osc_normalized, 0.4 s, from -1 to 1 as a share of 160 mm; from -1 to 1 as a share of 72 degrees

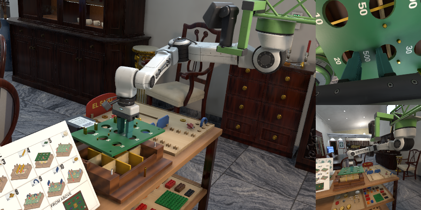R 720 391 146, -1 0 -100, 99 -10 -1, 32. Base. Camera -3 1368 720, 48 -80 -35, -84 -54 8

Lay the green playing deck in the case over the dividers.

[-0.083, 0.173, -0.081, -0.006, -0.004, 0.064, 0.62, 0.000, 0.000, 0.000]
